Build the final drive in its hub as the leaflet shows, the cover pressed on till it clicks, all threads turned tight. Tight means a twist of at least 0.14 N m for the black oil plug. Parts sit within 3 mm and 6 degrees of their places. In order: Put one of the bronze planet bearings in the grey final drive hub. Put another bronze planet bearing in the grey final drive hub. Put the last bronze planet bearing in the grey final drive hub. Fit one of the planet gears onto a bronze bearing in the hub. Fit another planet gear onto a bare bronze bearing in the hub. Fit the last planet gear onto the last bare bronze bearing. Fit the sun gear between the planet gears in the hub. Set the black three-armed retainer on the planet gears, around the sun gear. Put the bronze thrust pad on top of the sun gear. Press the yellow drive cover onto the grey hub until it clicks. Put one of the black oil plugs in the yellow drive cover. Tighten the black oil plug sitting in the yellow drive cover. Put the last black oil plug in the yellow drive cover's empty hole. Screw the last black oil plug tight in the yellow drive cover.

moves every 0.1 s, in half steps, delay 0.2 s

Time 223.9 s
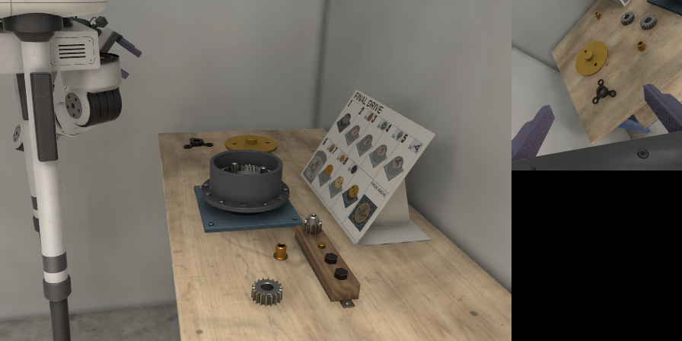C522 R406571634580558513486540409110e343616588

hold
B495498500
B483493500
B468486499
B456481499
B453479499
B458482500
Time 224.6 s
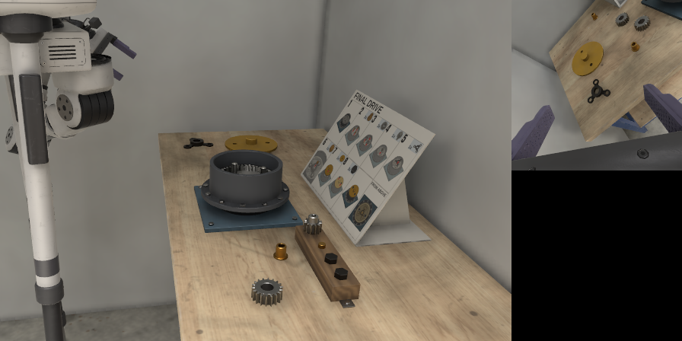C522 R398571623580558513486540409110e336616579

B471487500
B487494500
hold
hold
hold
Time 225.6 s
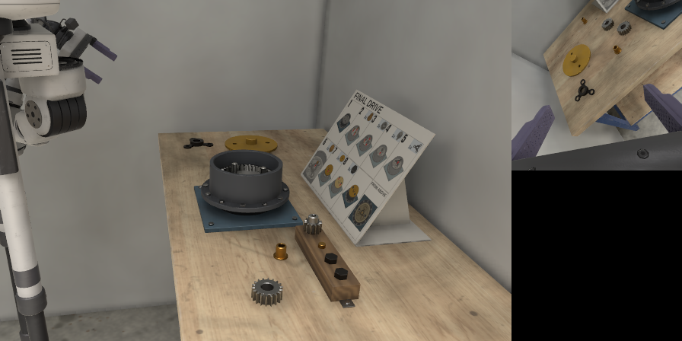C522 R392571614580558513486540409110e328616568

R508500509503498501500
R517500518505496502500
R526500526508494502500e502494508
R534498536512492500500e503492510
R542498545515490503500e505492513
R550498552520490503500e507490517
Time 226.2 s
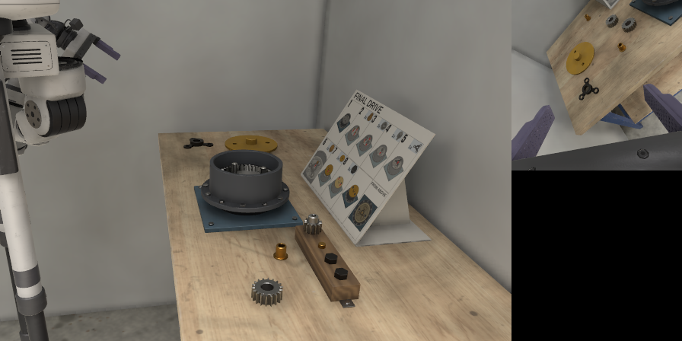C522 R396571618579558518488543411110e329615569

R559498559525490504500e508488518
R563494563530488504500e512486521
R572490565535488505500e514484524
R577488567541490504500e517484525
R585484564547492506500e518484527
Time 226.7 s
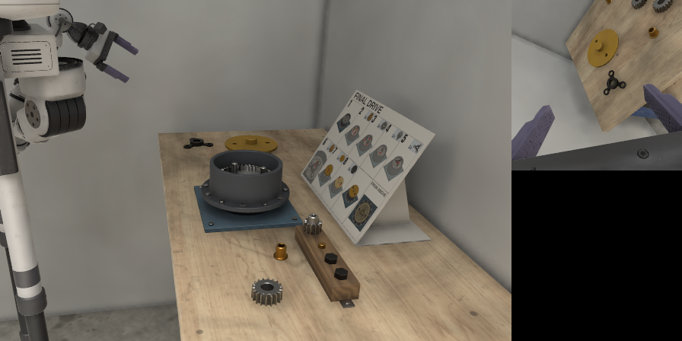C522 R409570632575555536494560420110e332611575

R592476561554494506500e521480529
R600468551560496508500e522478531
R606460536567502508500e525478532
R616454517574506509500e527478531
R624450496579512510500e529478532
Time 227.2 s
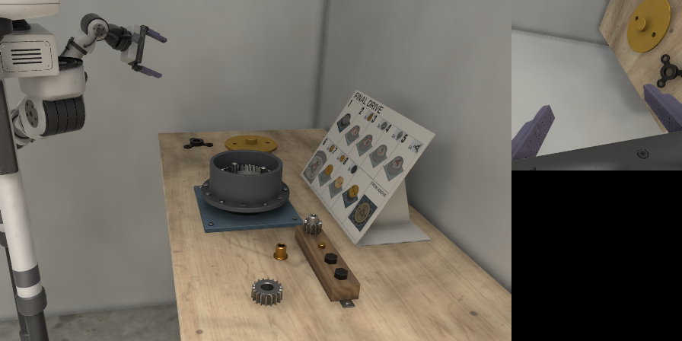C522 R434563648570535562492590458110e337606582

R635450470582518511500e532478532
R642456438585526512500e532476532
R647466403588534512500e534476531
R645480371590540513500e535476529
R634486348595544513500e536472528
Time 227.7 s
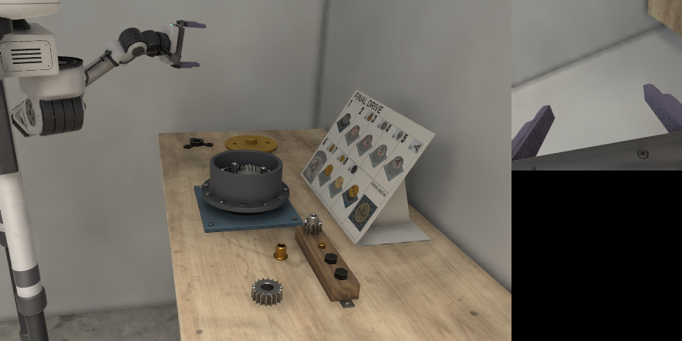C522 R464553641577501563482596520110e345600590

R613484335602546509500e528464525
R586474332610546507500e523458524
R558468336620544505500e519448521
R535474347627540504500e517442518
R521498359629538505500
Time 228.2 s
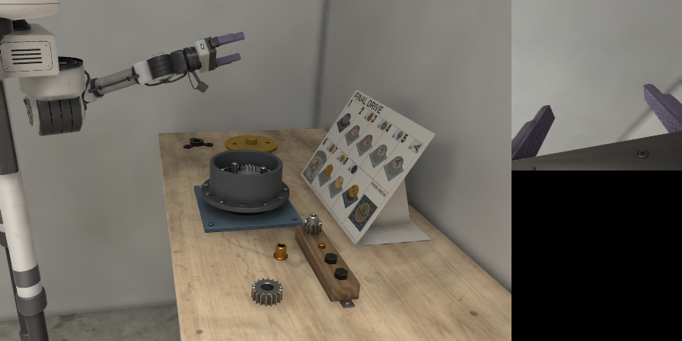C522 R492547603595472517496543590110e352591597

R511528374629538509500e514436513
R504560394625538514500
R498586420621536519500e519438510
R489604449616536522500e518448508
R483612482613534525500e517448506
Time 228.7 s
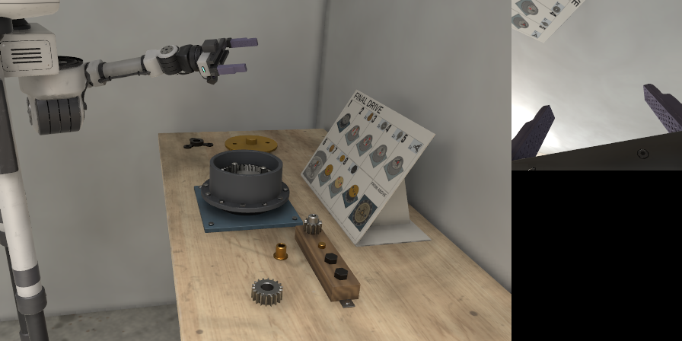C522 R497553572592494462528442576110e356575600

R475612512608530528500e520444503
R469604538601526532500e519444501
R465590559593524534500e521446500
R463574576587520536500e518448499
R460558587580516535500e517454497
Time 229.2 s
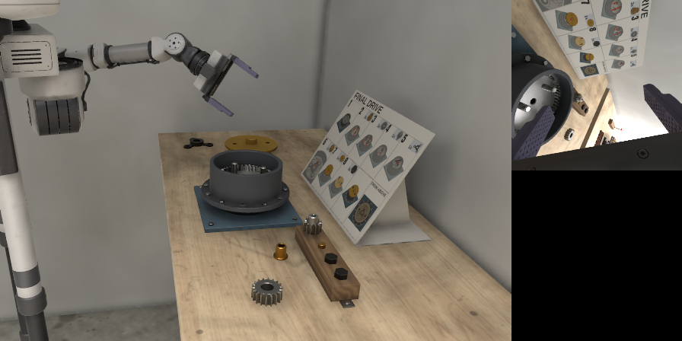C522 R491580572574555462557418492110e360562601

R458540593573512535500e517458497
R458522593565510534500e517462497
R460508587559506531500e516464496
R462498579551504529500e513468495
R468490569542502525500e511472496
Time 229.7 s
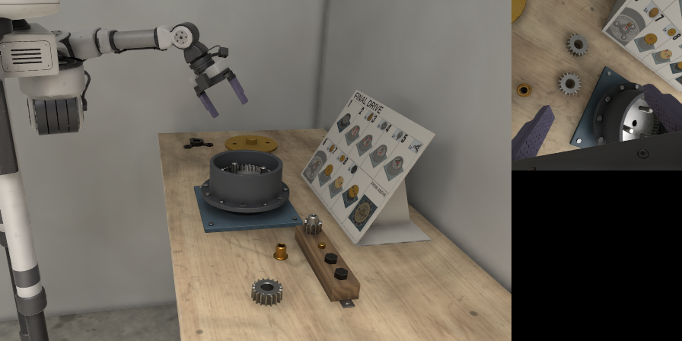C522 R481591594550587501571460443110e364553600

R471486558535500521500e510478497
R477486548529498518500e508482498
R481488536523498512500e505486497
R488490523515500510500e503490498
R493496511507500505500
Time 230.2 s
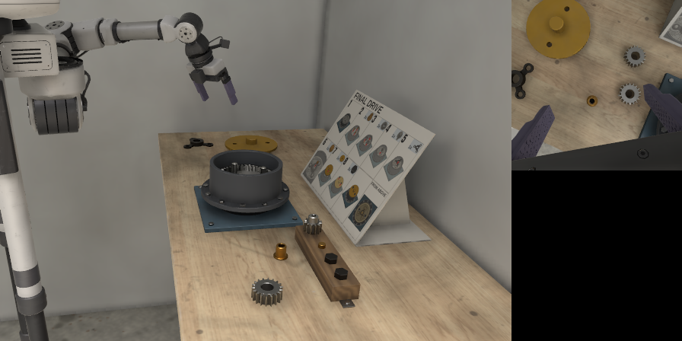C522 R474588609532590530575494435110e366548599

R498498504
hold
R500500500
hold
R500502500500500500460
R499518498500500500460
R498540497500500500460
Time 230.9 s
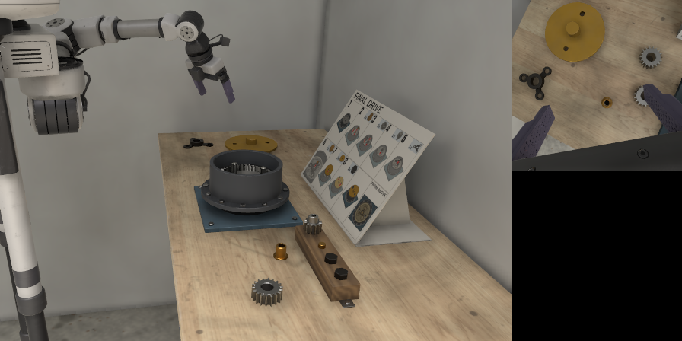C522 R472587611530589534576500434110e366547599

R494566494
R493584492
R493592492500500500460
R493592492500500500462
R493578492
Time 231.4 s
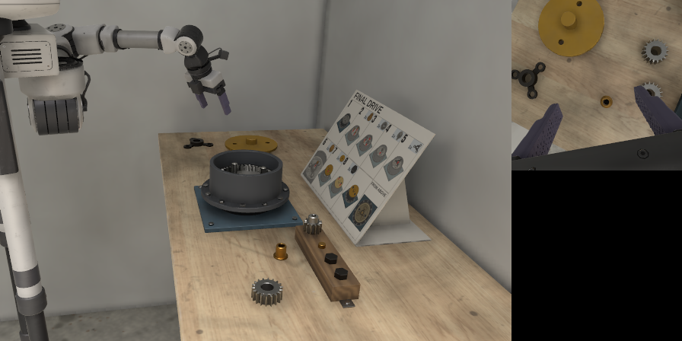C522 R472601610530589534576500435074e365554601

R494560494
R496534498
R499514498
hold
R500500500
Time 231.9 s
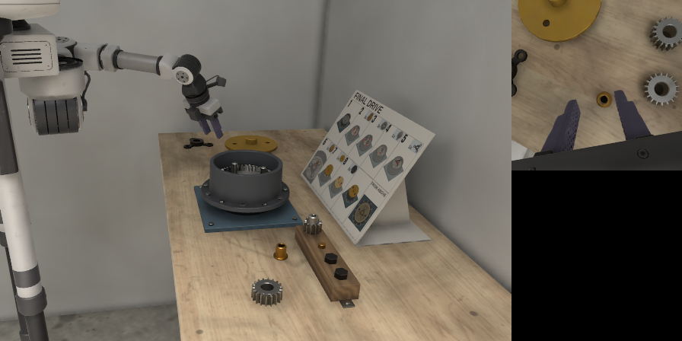C522 R470616609530589534576500435044e364560602

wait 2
R503520501
R504544500
R506564499
R506568499
R504562500
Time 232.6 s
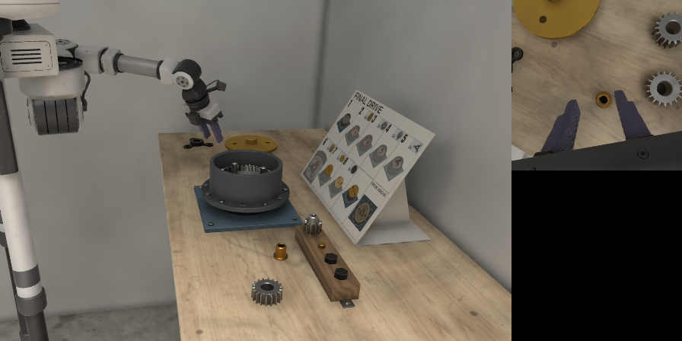C522 R471624609530589534576500434044e365564602

R505550502
R504540502
R501534502500500500468
R500522500
hold
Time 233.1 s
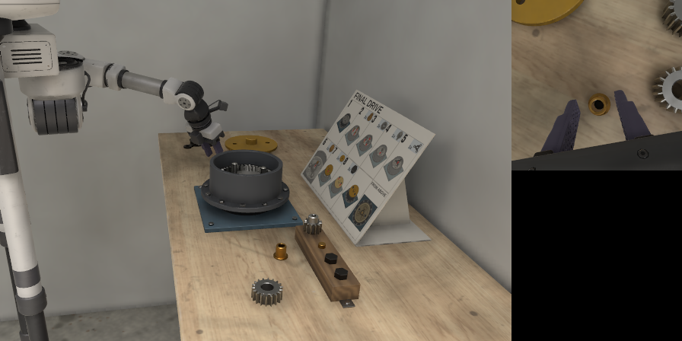C522 R472636609530589534576500435044e367570604

hold
hold
hold
hold
R500492500
R501480497
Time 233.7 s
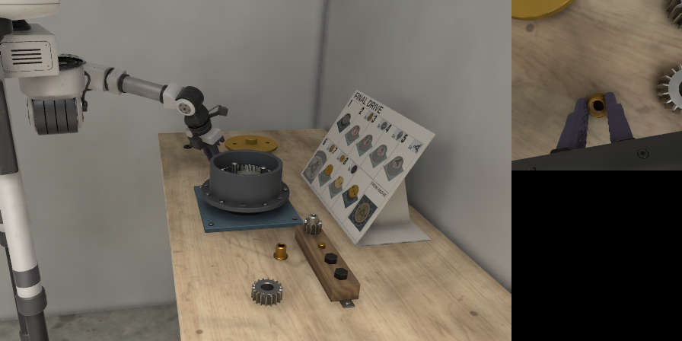C522 R472637609530589534576500435022e367571604

R505456484500498500500
R509434467500494500500
R516424443500490500500
R519428425500488500500
R522434414501486502500
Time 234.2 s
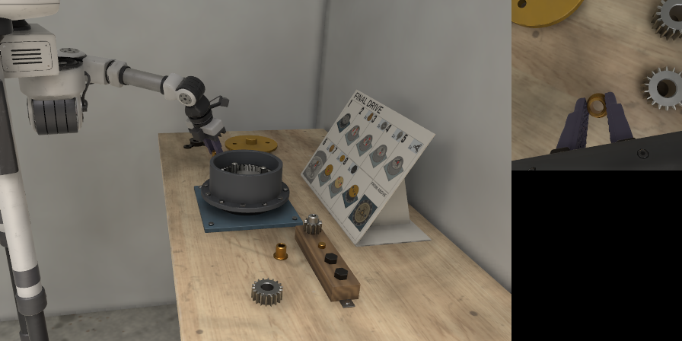C522 R474626603529589535578500437022e370565604

R524436413501486502500
R524436413500484500500
R525440410500484500500
R525448406500484500500
R527456402500486500500
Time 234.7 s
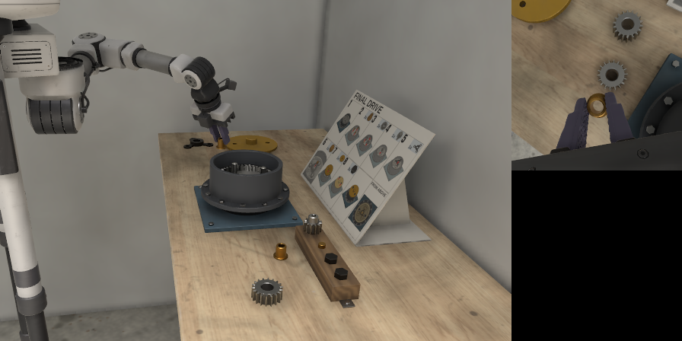C522 R480610581524589539585500448022e389554604

R528464399500486500500
R529472396500486500500
R528482395500484500500
R529490394500484500500
R529496394500486500500
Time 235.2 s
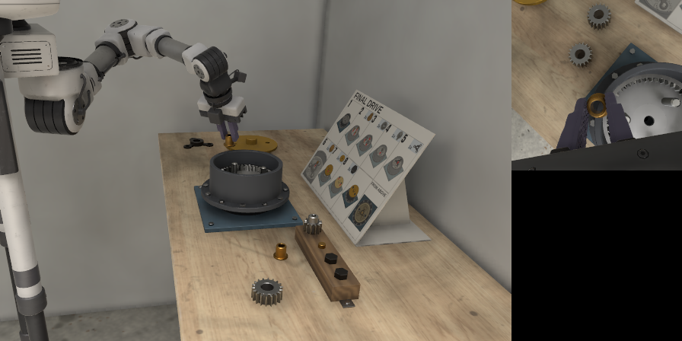C522 R486601556518589542591500459022e415544598

R527498397499488498500
R521500415499488498500
R516500436500492500500
R510500465500496500500
hold
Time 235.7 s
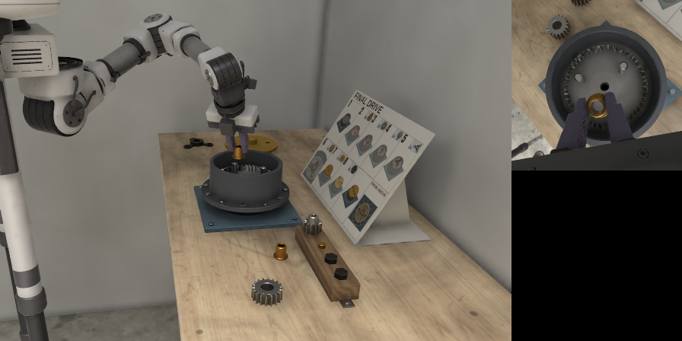C522 R493601532514589544595500469022e439540584

hold
hold
hold
hold
R501500502
hold
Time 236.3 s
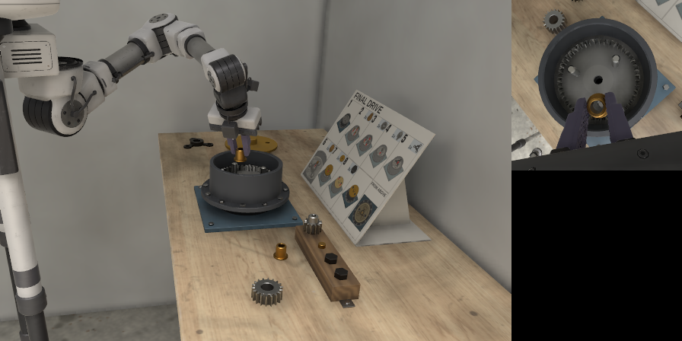C522 R493601531514589543595500469022e440540583

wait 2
R502516499
R501534497
R501546497498500501500
R499544498
R500534500
R500526500
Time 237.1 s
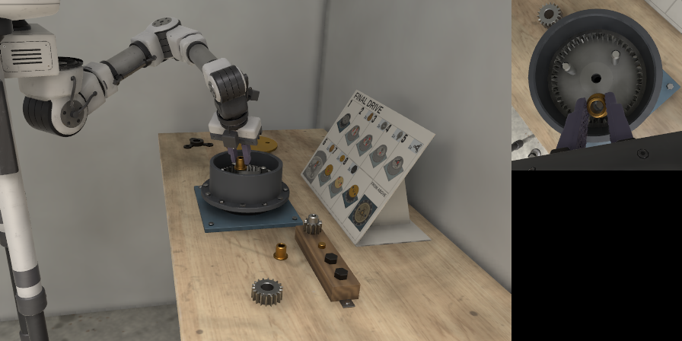C522 R493610531513589543595500470022e442543583

R500528500
R499534498
R500542500
R500548500
R501550502
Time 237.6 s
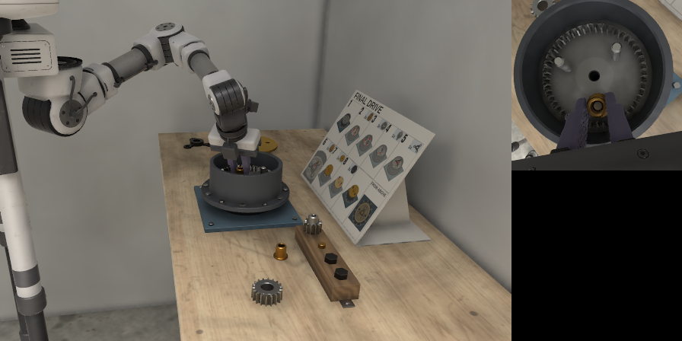C522 R493615531514589543595500470022e444546583

R500548504
R500536504
hold
hold
hold
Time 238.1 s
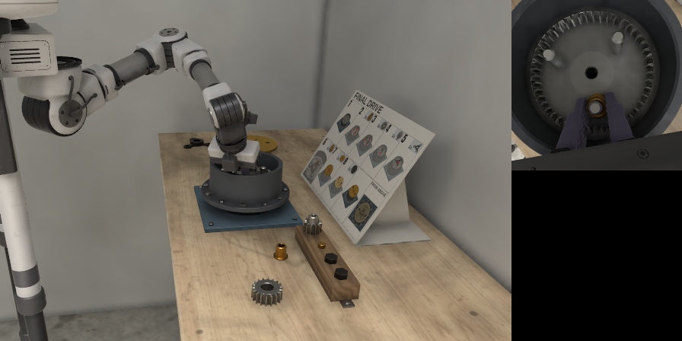C522 R493621531515589544595499470022e445549583

hold
R499514503
R498506501
R500502500
R500498500
R500496500
hold
